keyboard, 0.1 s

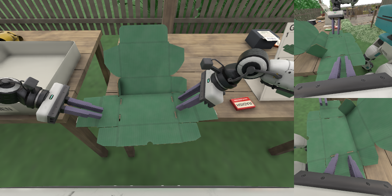R 140 426 299, -47 87 15, 30 0 95, 39. L -180 412 244, 86 50 1, 4 -4 -100, 17. Base. Head 0 53. Camera 1261, 0 80 60, 100 0 0

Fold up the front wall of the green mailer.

R> a19 e4 x22 L> d5 f3 s21 i1 x8
